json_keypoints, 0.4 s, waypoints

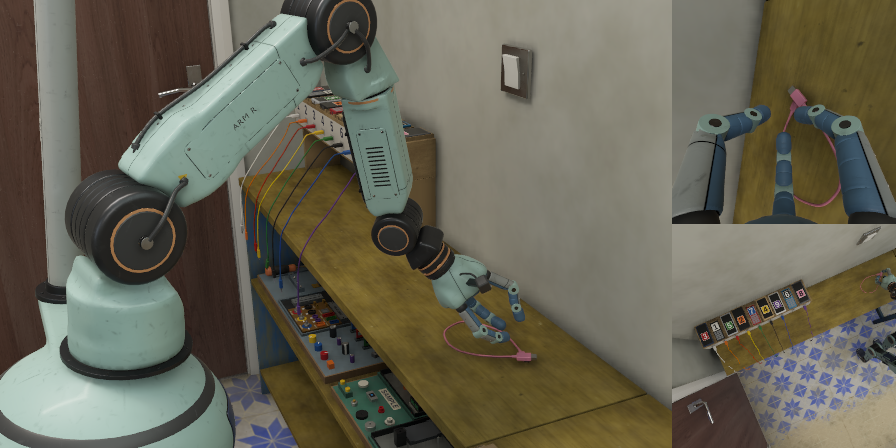R 551 -7 823, 61 -33 -72, -63 35 -69, 30, tips 0 -25 147, 19 11 147, -19 11 147. Base. Camera -145 -904 1460, 38 85 -37, 90 -43 -5
{"arm": {"points": [477.9, 32.5, 909.1, 566.6, -15.9, 839.8, 535.1, 1.2, 805.3], "thumb": [0.0, -25.2, 146.9], "index": [18.5, 10.7, 147.0], "middle": [-19.0, 10.9, 147.1]}, "base": [0.0, 0.0, 0.000]}

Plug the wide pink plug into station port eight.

{"arm": {"points": [467.2, 39.4, 903.5, 551.7, -6.7, 830.8, 537.0, 1.3, 812.9], "thumb": [0.0, -13.2, 142.3], "index": [4.6, 2.8, 140.1], "middle": [-4.7, 2.5, 140.2]}}
